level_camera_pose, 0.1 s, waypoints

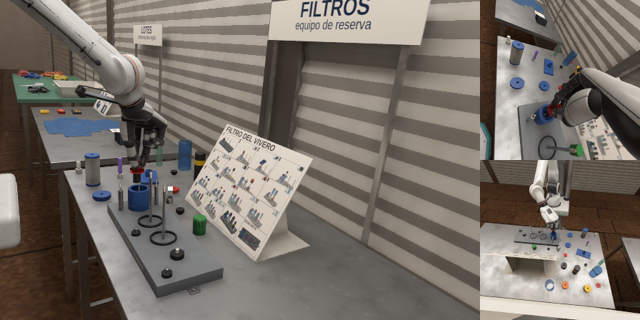R -272 328 972, 0 100 1, 14 -1 99, 1, tips 22 54 176, 34 76 178, 9 77 178, -14 61 80, -31 59 72. Base. Camera 507, 3 29 96, 100 -9 0
R432582493500600501514499599001t500500500i500500500m500500500r500500500l500500500 B500500500

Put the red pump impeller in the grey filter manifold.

R432583493499600503513497599000t501511497i498494498m500495498l501500500
